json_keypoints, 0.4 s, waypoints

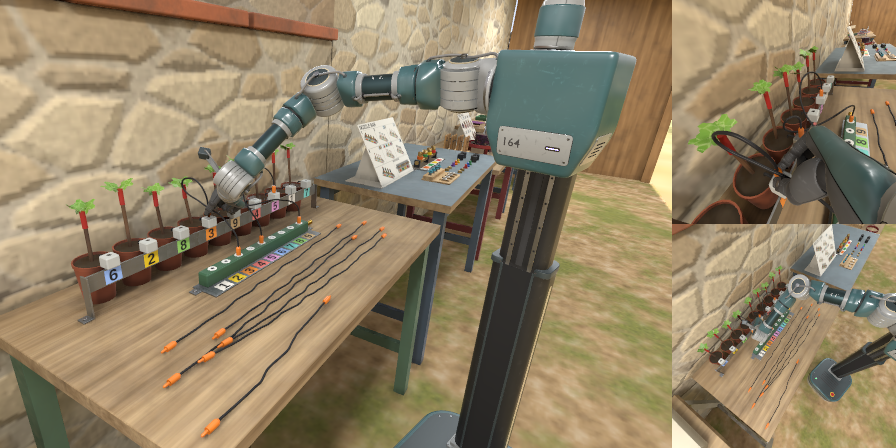R 384 -707 153, 30 -62 -73, -91 -42 -1, 1, tips 14 34 125, 16 55 126, 7 45 63, -10 43 56, -22 41 51. Base. Camera 926 284 558, -68 -63 -37, -70 71 6
{"arm": {"points": [348.8, -632.9, 240.1, 393.6, -702.9, 153.0, 374.7, -711.8, 152.9], "thumb": [13.6, 33.7, 124.7], "index": [16.2, 54.7, 125.7], "middle": [6.7, 44.5, 62.9], "ring": [-10.1, 42.8, 56.1], "little": [-21.7, 41.4, 51.3]}, "base": [0.0, 0.0, 0.000]}

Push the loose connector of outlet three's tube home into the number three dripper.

{"arm": {"points": [352.4, -639.4, 250.6, 399.9, -700.0, 156.9, 368.5, -714.7, 156.9], "thumb": [15.0, 25.0, 124.2], "index": [15.1, 68.9, 125.2], "middle": [6.7, 43.4, 71.5], "ring": [-9.8, 39.9, 65.8], "little": [-20.9, 38.9, 59.3]}, "base": [0.2, 0.1, 0.000]}
